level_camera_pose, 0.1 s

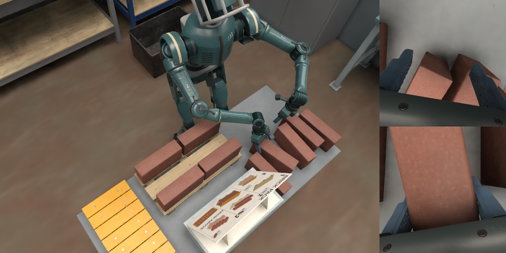R 457 1450 729, 33 90 -27, -64 0 -77, 67. L 548 1362 872, -15 98 13, 66 0 75, 78. Base. Camera 1536, 3 86 50, 100 -4 0
R614862432533590473436500423067 L637841468485598513566500575078 B500500500

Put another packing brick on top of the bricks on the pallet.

R608861437533591473437500423057 L637840468485598513566500575078
